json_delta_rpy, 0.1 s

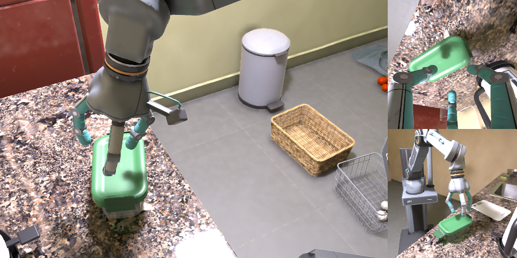R 692 196 121, 26 9 -96, 63 74 24, 66, tips 0 -41 146, 35 20 146, -35 20 146. Camera 471 652 598, 14 -73 -67, -98 -18 0

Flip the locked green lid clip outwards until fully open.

{"arm": {"position": {"x": 0.7, "y": 0.0, "z": -6.6}, "grip": 0.47}}
